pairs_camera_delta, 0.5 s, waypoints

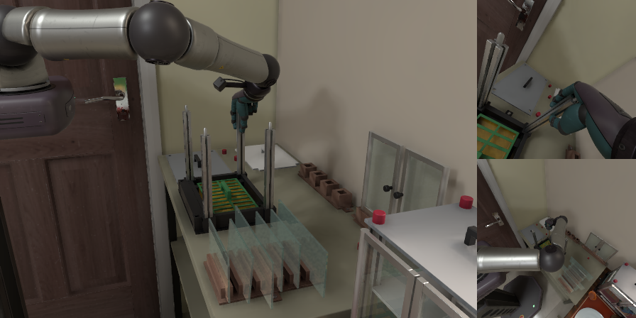R 5 -92 1171, -4 85 53, -29 -52 81, 14, tips 14 33 123, 25 62 126, 6 62 125, -10 42 58, -22 41 53. Base. Camera 506, -1 -94 -35

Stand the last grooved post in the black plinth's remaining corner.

position x=-1 y=+15 z=+5 rotation rx=-0.4 ry=-0.2 rz=+0.2 grip=+22 thumb thumb_x=+1 thumb_y=-11 thumb_z=+1 index index_x=+0 index_y=+12 index_z=-1 middle middle_x=+0 middle_y=+10 middle_z=+0 ring ring_x=+0 ring_y=+0 ring_z=+3 little little_x=+1 little_y=-2 little_z=+3
